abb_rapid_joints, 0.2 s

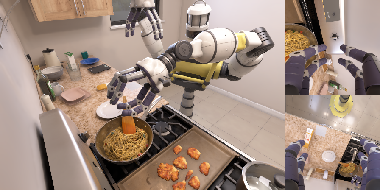R joints 161 17 -124 63 -29 115 130, 548 -221 443, 0 0 -100, 0 100 0, 202, tips 29 -117 235, 29 116 235, -29 116 235, -29 -116 235. L joints 135 9 -128 63 -64 28 22, 1070 3 289, 81 -38 -45, 36 -28 89, 49, tips 29 39 233, 29 -35 233, -29 -35 233, -29 35 233. Torso joints 389. Camera 1394 352 627, -68 -49 -55, -56 83 -4
T_ROB_R: MoveAbsJ [161.4,16.6,-124.0,63.4,-29.2,115.3,130.1], vmax, fine, tool0;
T_ROB_R: g_MoveTo 201.7;
T_ROB_R: Set_thumb [29.5,-116.6,234.7];
T_ROB_R: Set_index [29.5,116.4,234.7];
T_ROB_R: Set_middle [-29.5,116.4,234.7];
T_ROB_R: Set_ring [-29.5,-116.4,234.7];
T_ROB_L: MoveAbsJ [134.9,8.9,-128.2,62.8,-64.3,28.5,22.1], vmax, fine, tool0;
T_ROB_L: g_MoveTo 48.6;
T_ROB_L: Set_thumb [29.5,39.4,233.4];
T_ROB_L: Set_index [29.5,-34.8,232.9];
T_ROB_L: Set_middle [-29.5,-34.9,232.9];
T_ROB_L: Set_ring [-29.5,34.7,232.9];
Set_torso [389.4];

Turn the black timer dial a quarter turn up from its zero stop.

T_ROB_R: MoveAbsJ [161.4,16.6,-123.9,63.4,-29.1,115.3,130.2], vmax, fine, tool0;
T_ROB_L: MoveAbsJ [132.9,4.7,-132.0,61.0,-79.4,21.5,43.5], vmax, fine, tool0;
T_ROB_L: g_MoveTo 59.7;
T_ROB_L: Set_thumb [29.5,42.8,234.0];
T_ROB_L: Set_index [29.5,-43.1,234.4];
T_ROB_L: Set_middle [-29.5,-42.7,234.4];
T_ROB_L: Set_ring [-29.5,42.6,234.4];
